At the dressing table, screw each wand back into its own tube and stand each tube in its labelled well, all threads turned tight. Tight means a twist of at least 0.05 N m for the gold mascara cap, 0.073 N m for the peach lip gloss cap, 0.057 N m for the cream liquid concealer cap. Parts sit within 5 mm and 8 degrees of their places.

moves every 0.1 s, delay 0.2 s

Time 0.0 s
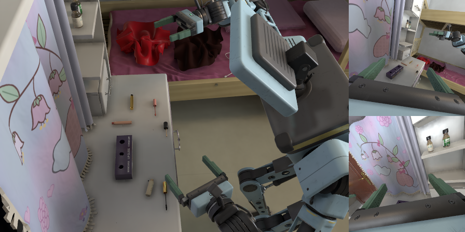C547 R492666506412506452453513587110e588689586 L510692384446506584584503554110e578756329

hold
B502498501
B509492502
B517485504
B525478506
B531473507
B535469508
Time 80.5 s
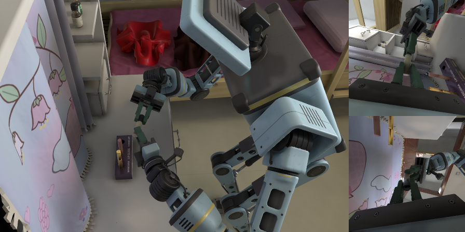C547 R474712442480504402597517481017e529760534 L472712431455492589492600506017e559737343

R500500499496501477500 L500500500501500508500
R499500499498501487500 L499500500501500505500
R500500500
R500500500
hold
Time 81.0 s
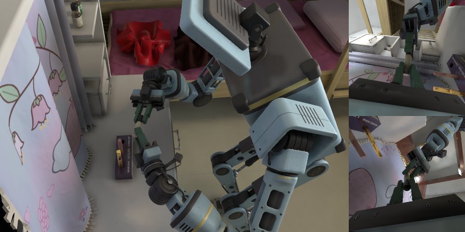C547 R474712442480505402596483479018e531761530 L472712431457485589481598507017e561743348

hold
R500500500500500499504
L500499501
L500499502
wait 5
R500501499500500500490 L500500501500500501517
hold
R500500499
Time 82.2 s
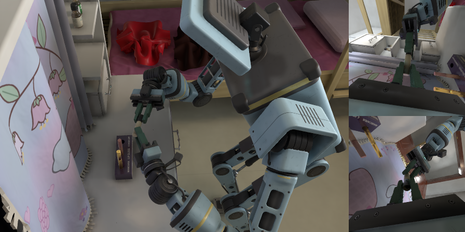C547 R474712442480505402596482479018e531761530 L472712432457485589481598507024e560743348

L500500500
hold
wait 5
L501501496e503505504
L501501492e506508505
L501502487500500499500e508507504
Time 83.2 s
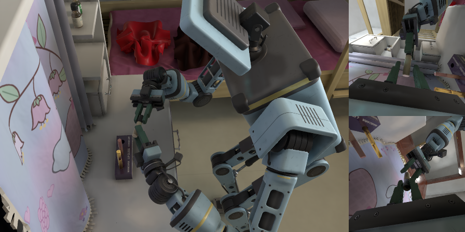C547 R474712442480505402596482479018e531761529 L472712432457485589480598507034e561744349

L502502483500501497503
L504506482500503489500
L505509483499504480500
R500500502 L505511486498505473500
R501499504499500500500 L506511488498505470505
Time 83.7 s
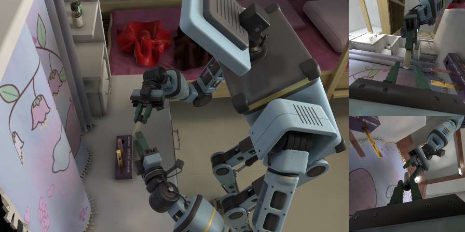C547 R474712442480505402596482479018e531761529 L474715423458492590497600508037e565741344

R502498510493499500500 L506512490498503470500
R501496517486499500500 L507513491497502469500
R496495523478497501500 L507513491496501469500
R490496526476496503500 L507513491496500469505
R482505521493494508500 L507513491496499469500
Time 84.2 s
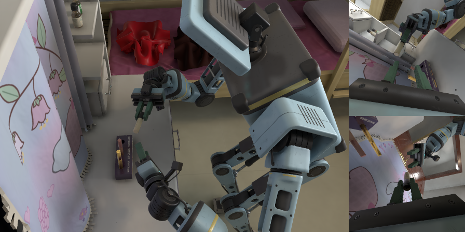C547 R474711448481491402597480484018e539764532 L477721417464514592547588505042e564726333

R478515513515491513500 L507513490495498470500
R479519506528491513500 L507514490494497470500
R483520502533493511500 L507514490494496470505e493481494
R487519500535493509500 L508512490493495472500
R488518501535493508500 L508511489493495474500
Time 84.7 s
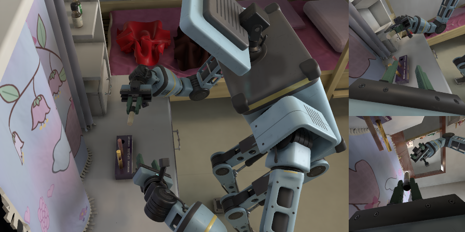C547 R465716455497502400600497497018e521755542 L481728412476538589588548503052e562715328

R488518502534494507500 L506510491494495478500
R489518503535494507500e462460496 L504508493495496482500
R490517503535493506500 L503505495495497487500
R490516503535494505500 L503503496496497491500
R490516504535494504500 L502503497498498494500
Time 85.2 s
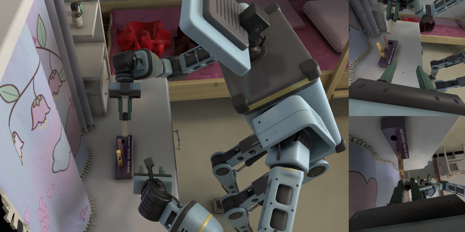C547 R458727456505568426598509515018e499733543 L484733407489555583599507509052e559710328

R491515504533494503500e475458477 L501501498499499497500
R492513504529495502500e479458482
R494511504524496502500e484462486 L500500500
R497508503516498501500e490473489 L500500500500500500500
R498505502509499501500e495484494 L500500500
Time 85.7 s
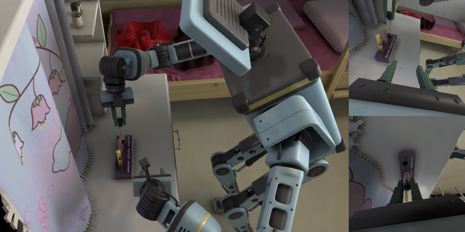C547 R453734458505596472596503528018e486711533 L485734406491557581599500511052e558710327

R499503501504499500500e498491498
R500502500502499500500e499494500
Re499496501
hold
hold
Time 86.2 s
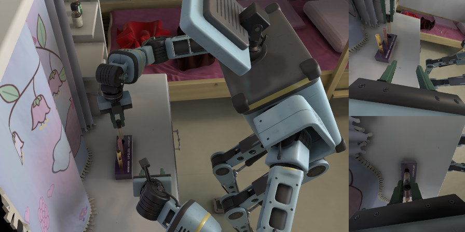C547 R453737459505599486595500530018e485705531 L485734406491557581599500511052e558710327

hold
hold
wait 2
R500507500
R500513500500500499500
R500513500
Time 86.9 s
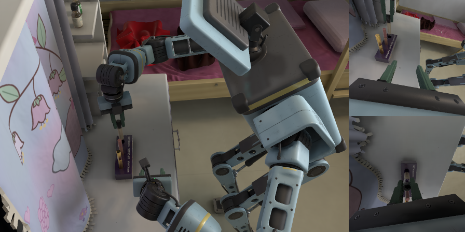C547 R453738459505599486595500530018e485706532 L485734406491557581599500511052e558710327

R500509500
R500506501
R500504501
R500502500502500501500
R500502499503500501500
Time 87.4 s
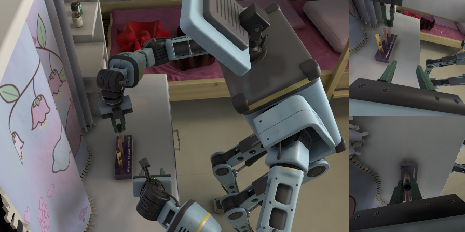C547 R453742459505599486595499530018e485708532 L485734406491557581599500511052e558710327

R500502498504500501500
R501501498505500502500
R501501497505500502500
R501501497505500501500
R501503497506500501500
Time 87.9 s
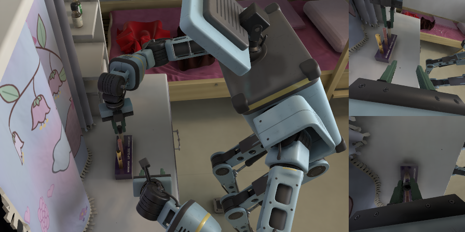C547 R453743458503600493595500530018e485706529 L485734406491557581599500511052e558710327

R501504497505500502500e498493492
R501506498504500502500e498492495
R500508498503500501500e499495497
R500510499
R500509500
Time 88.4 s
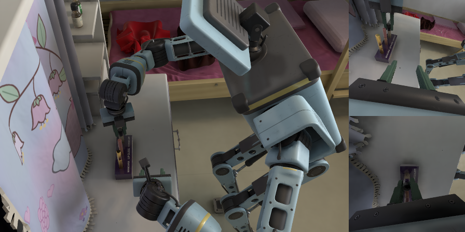C547 R453747456500600502595499530018e484704525 L485734406491557581599500511052e558710327

R500505500
hold
hold
R500500500500500500516
hold
hold
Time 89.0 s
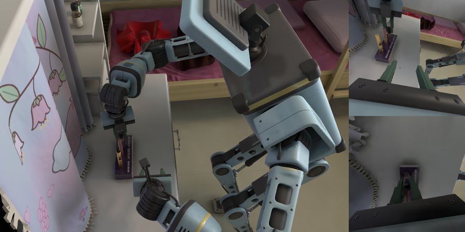C547 R453749456500600502595499530019e485705525 L485734406491557581599500511052e558710327

hold
hold
hold
hold
R500494500
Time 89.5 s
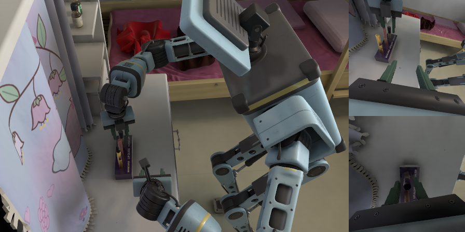C547 R453749456500600502595499530034e485705525 L485734406491557581599500511052e558710327

R500487500500500501503
R502478500496499504500
R504473502492497508507
R508477505487496515500
R512484506483494520507
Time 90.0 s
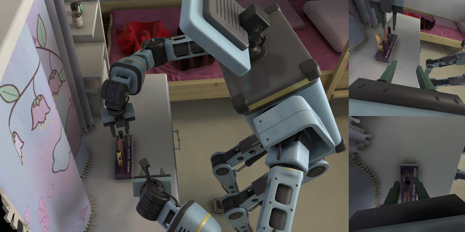C547 R454740457494600496595507532042e484702529 L485734406491557582599500511052e558710327

R516487509482493522500
R519487510482493523503
R520488509484494521500
R517489507487495517500
R512492505491496512500
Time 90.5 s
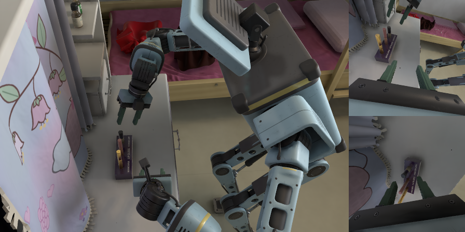C547 R462733461460585466580550532052e490709555 L485734406491557582599500511052e558710327

R507495503495498507500
R503497502498499504500
R502499501499499502503
hold
R500500500
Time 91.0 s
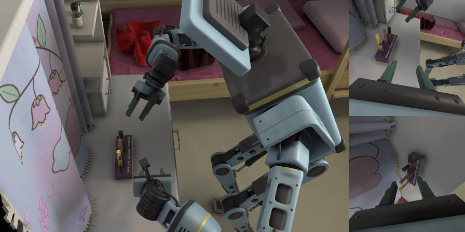C547 R466729463449572454568567529052e494711563 L485734406491557581599500511052e558710327

hold
hold
hold
hold
hold
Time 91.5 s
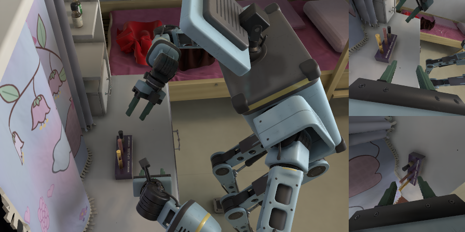C547 R466729463449572454568567529055e494711563 L485734406491557581599500511052e558710327

hold
hold
hold
hold
hold
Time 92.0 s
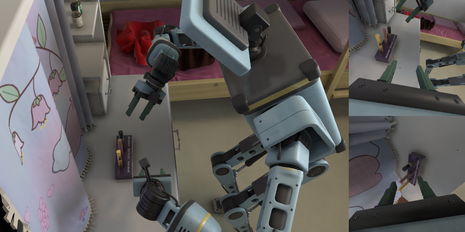C547 R466729463449572454568567529055e494711563 L485734406491557581599500511052e558710327

done
